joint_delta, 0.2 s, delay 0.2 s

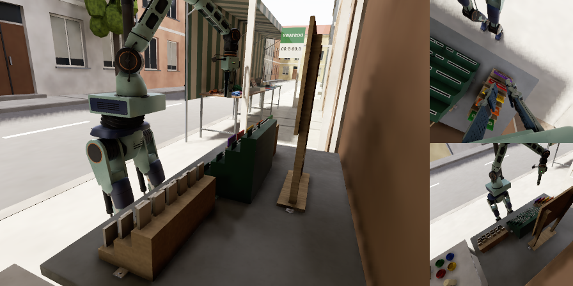R joints -30 25 20 100 -10 57 12, 366 348 313, -1 0 -100, -68 74 0, 24. Torso joints 433. Base. Camera 763 -888 422, -33 90 -29, 93 36 4

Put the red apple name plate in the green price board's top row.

R517600513455442456349500 B500500500
